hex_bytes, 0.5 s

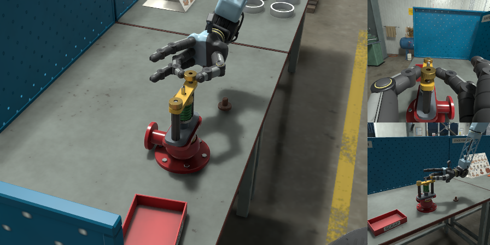R 27 661 1064, -34 -1 -94, -94 0 34, 25, tips 0 -26 175, 30 95 177, 0 22 177, -30 97 176. Camera 881, 1 61 79, 100 -1 0

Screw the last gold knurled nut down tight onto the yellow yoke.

7998087FF800800800EF8800800800800800800800800800800800800
